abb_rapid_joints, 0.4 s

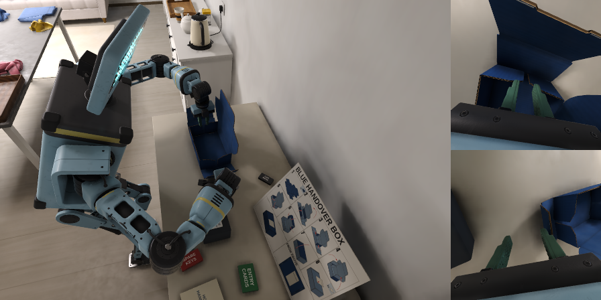R joints 101 58 -81 106 102 -67 40, 485 -208 82, -3 50 -87, -4 87 50, 56. L joints 107 42 -83 105 81 -91 -18, 500 191 83, 2 0 -100, 99 16 2, 26. Torso joints 388. Base. Camera 335 -793 997, 19 63 -75, 97 -25 3
T_ROB_R: MoveAbsJ [101.1,57.6,-80.8,105.8,102.3,-67.0,39.5], vmax, fine, tool0;
T_ROB_R: g_MoveTo 55.7;
T_ROB_L: MoveAbsJ [106.6,41.9,-83.1,105.2,80.7,-90.8,-17.9], vmax, fine, tool0;
T_ROB_L: g_MoveTo 26.5;
Set_torso [387.7];
Set_base [0.0,0.0,0.0];

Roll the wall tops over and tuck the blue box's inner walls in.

T_ROB_R: MoveAbsJ [101.1,53.7,-81.8,106.5,101.6,-63.6,43.3], vmax, fine, tool0;
T_ROB_L: MoveAbsJ [106.1,41.9,-83.4,105.0,80.5,-90.4,-18.1], vmax, fine, tool0;
T_ROB_L: g_MoveTo 27.4;
Set_torso [386.8];
Set_base [0.1,0.0,0.0];
